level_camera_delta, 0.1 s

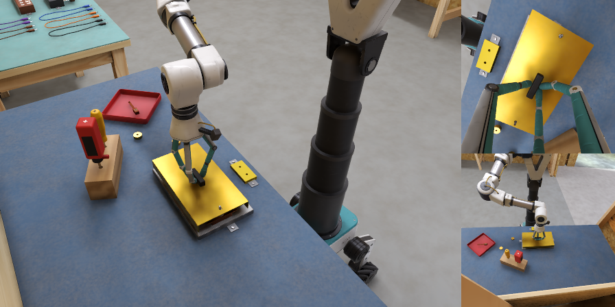R -98 741 738, 4 100 -2, -88 2 -48, 13, tips 0 -22 200, 8 4 198, -4 5 199. Base. Camera 808, 0 67 75, 100 0 0

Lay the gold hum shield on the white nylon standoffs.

R500494500500500500503t500499499i502500500m497501500 B500500500
